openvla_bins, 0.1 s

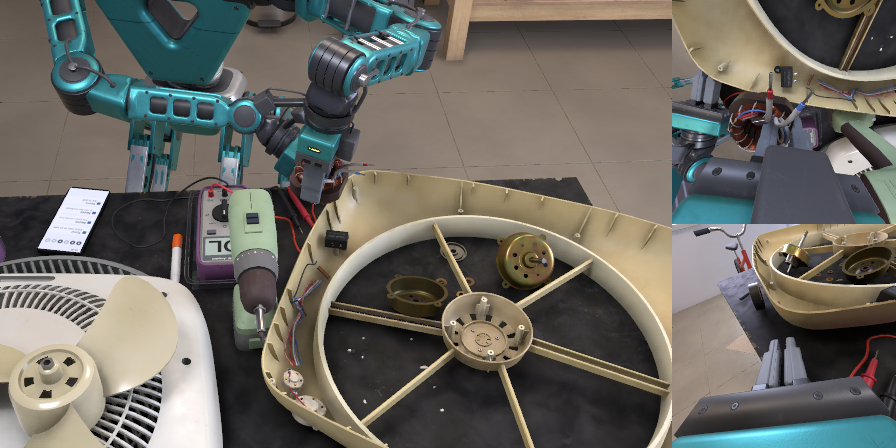R 23 -64 1320, 82 57 5, -38 62 -69, 9. L -32 -53 1132, -16 70 70, -30 64 -71, 20. Camera 869, 4 -73 -68

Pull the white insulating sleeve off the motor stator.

125 121 123 128 128 128 26 128 128 128 128 128 128 1
